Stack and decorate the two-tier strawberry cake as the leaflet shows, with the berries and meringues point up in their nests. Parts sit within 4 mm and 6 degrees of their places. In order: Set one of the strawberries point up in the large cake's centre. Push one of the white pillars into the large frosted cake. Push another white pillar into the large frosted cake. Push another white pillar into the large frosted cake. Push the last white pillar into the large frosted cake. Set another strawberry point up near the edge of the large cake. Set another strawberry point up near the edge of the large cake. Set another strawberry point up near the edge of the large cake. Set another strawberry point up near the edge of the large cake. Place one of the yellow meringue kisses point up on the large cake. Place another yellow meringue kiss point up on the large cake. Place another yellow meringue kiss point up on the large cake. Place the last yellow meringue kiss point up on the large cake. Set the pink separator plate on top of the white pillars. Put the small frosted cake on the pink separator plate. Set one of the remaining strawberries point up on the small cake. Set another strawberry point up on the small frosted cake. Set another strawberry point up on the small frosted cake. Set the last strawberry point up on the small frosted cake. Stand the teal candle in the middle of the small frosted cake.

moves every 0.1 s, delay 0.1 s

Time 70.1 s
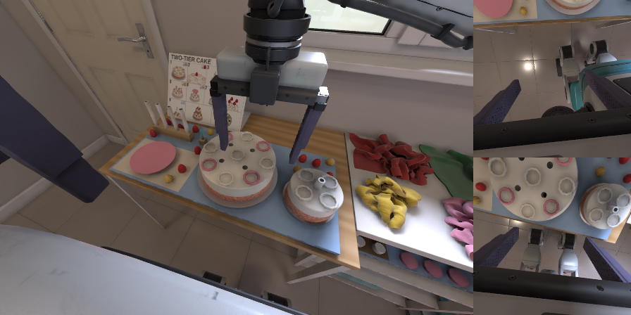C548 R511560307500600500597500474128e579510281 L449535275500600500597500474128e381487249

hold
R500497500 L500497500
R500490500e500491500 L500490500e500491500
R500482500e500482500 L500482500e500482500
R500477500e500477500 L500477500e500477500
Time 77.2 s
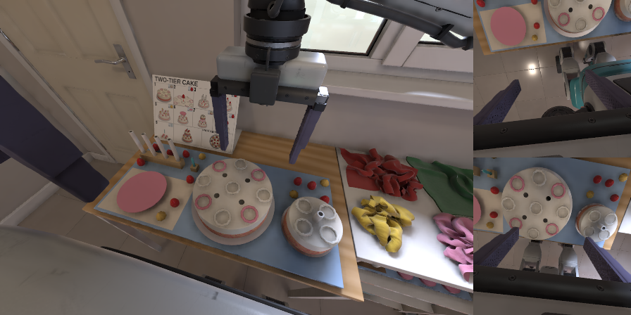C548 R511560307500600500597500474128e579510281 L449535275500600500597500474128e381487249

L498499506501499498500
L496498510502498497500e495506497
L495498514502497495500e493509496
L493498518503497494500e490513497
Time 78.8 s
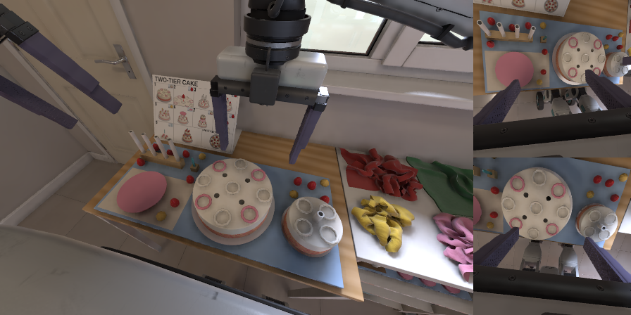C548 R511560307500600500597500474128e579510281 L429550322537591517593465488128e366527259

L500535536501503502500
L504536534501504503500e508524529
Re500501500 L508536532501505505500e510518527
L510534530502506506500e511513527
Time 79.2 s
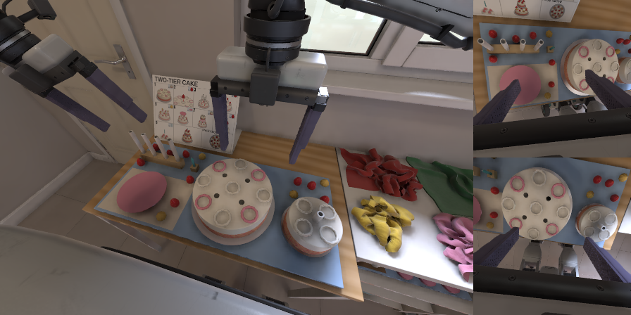C548 R511560307500600500597500474128e579510281 L430566337535593515593468482128e369538271

L512531529503507508500e513511528
L513530526502507509500e514508527
L512525523503507509500e514504524
L511521521503507509500e514502522
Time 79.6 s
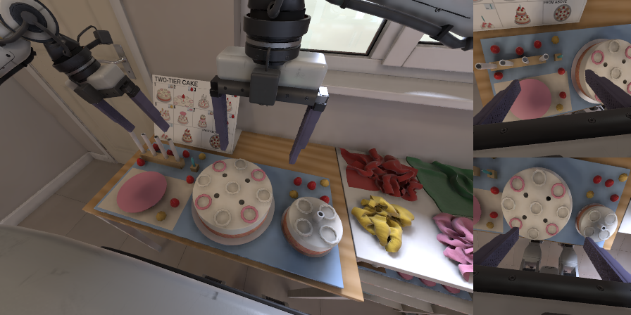C548 R511560307500600500597500474128e579510281 L435578348524596515594481471128e375541284

L510517518503507509500e513502519
L508514516503506508500e512498517
L506511513503506507500e510498513
L505508511503505506500e509499511
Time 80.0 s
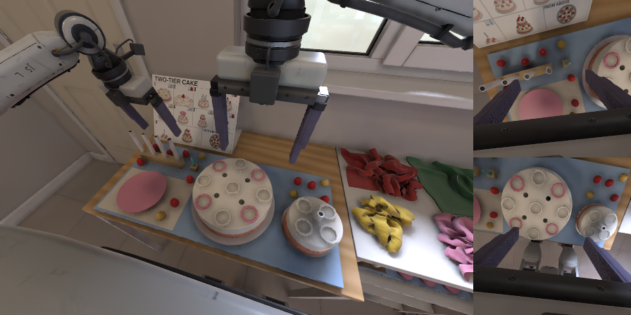C548 R511560307500600500597500474128e579510281 L439584356514598517592494461128e381540291

L504506508502503505500e507499508
L502504506502502504500e505497506
L501502503
hold
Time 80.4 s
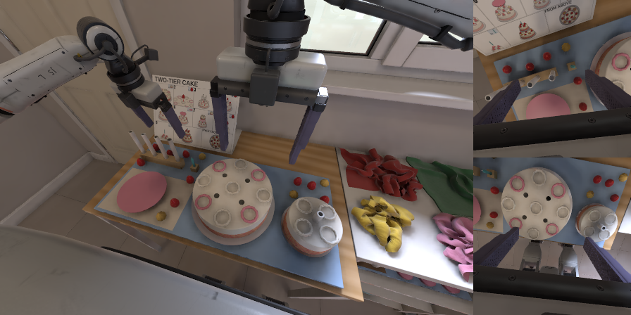C548 R511560307500600500597500474128e579510281 L440586358509598519590500457128e383540294

L500500500
hold
hold
R507506504501497500460e507497497 L500501500499499500460
R516513509501494500460e515497494 L500501500499498501460
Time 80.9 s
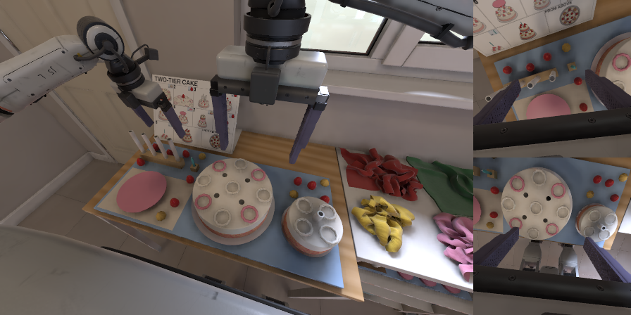C548 R511560307500600500597500475128e580510281 L440586358509598519590500457128e383540294

R524520514502491500460e522506494 L500502500499496501460
R529525517502488501500e526516495 L500503500498495501500
R534530520503486500500 L500504500498495501460
R537534522503486500460 L500505499498494501460
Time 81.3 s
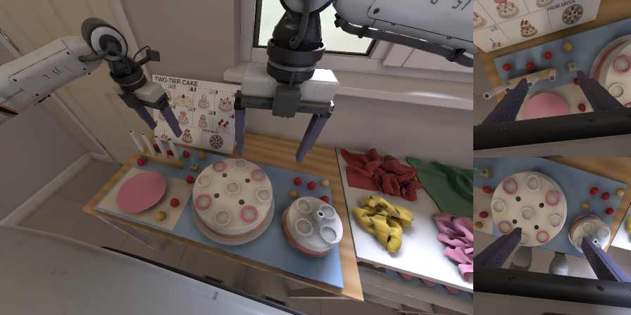C548 R522570314499600503600501490096e591515278 L440588358507598517593500463078e384540296

R537536521503486500460 L500506499498494501468
R536536521503486500468 L500507500498494500500
R535537521503486500500 L499509500498495500500
R535538520503486500500 L499510500498497501500
